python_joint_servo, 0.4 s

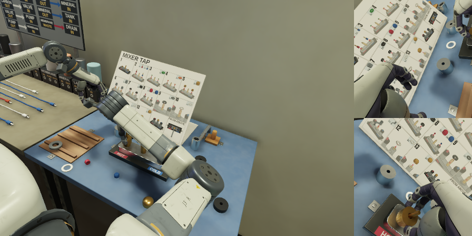R joints 67 8 -70 100 33 -98 68, 536 73 77, 0 0 -100, 99 13 0, 27, tips 11 24 123, 27 67 125, 5 65 125, -11 43 56, -22 41 51. L joints 70 60 -56 94 88 -70 -11, 595 299 142, 0 0 -100, -76 65 0, 51, tips 15 -14 124, 24 -80 126, 6 -80 125, -10 -40 66, -22 -39 59. Torso joints 640. Base. Camera 38 -308 576, 79 31 -53, 43 -89 12
right.servo_j([1.171, 0.147, -1.223, 1.748, 0.577, -1.702, 1.192])
right.gripper.move(0.027)
right.move_thumb(0.011, 0.024, 0.123)
right.move_index(0.027, 0.067, 0.125)
right.move_middle(0.005, 0.065, 0.125)
right.move_ring(-0.011, 0.043, 0.056)
right.move_little(-0.022, 0.041, 0.051)
left.servo_j([1.216, 1.047, -0.973, 1.633, 1.529, -1.228, -0.195])
left.gripper.move(0.051)
left.move_thumb(0.015, -0.014, 0.124)
left.move_index(0.024, -0.080, 0.126)
left.move_middle(0.006, -0.080, 0.125)
left.move_ring(-0.010, -0.040, 0.066)
left.move_little(-0.022, -0.039, 0.059)
torso.move(0.640)
base.move(0.000, 0.000, 0.000)

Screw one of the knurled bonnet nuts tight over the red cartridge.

right.servo_j([1.175, 0.152, -1.218, 1.751, 0.591, -1.687, 1.164])
right.gripper.move(0.047)
right.move_thumb(0.015, 0.016, 0.124)
right.move_index(0.025, 0.076, 0.125)
right.move_middle(0.006, 0.078, 0.125)
right.move_ring(-0.011, 0.041, 0.062)
right.move_little(-0.022, 0.040, 0.054)
left.servo_j([1.217, 1.043, -0.974, 1.634, 1.525, -1.229, -0.191])
left.gripper.move(0.052)
left.move_thumb(0.015, -0.013, 0.124)
left.move_ring(-0.010, -0.040, 0.067)
left.move_little(-0.021, -0.039, 0.060)
